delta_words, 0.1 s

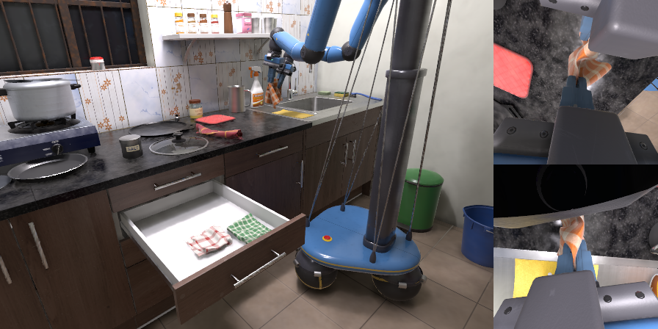R 167 202 1685, -40 88 -24, -81 -22 55, 7. L 124 164 1625, -15 98 14, 82 21 -54, 3. Base. Camera 1182, -1 37 93, 100 4 0

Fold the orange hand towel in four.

R right 8 up 9 away 5 tipaway 5 cw 1 tipright 2 close 2 L right 7 away 2 tipaway 3 cw 1 tipright 1 open 2 B500500500
